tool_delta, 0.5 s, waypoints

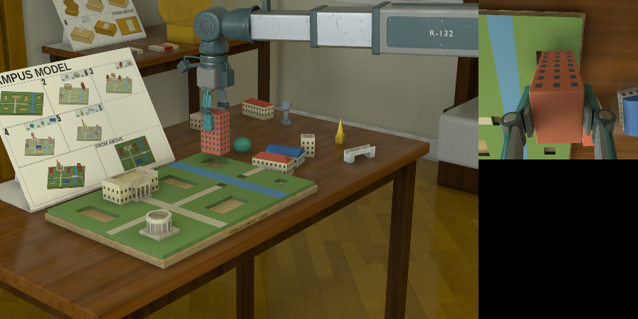R -58 525 1767, 0 100 1, 59 -1 81, 39. Base. Camera 646, 0 33 94, 100 0 0

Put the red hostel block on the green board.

R492488515501499508490
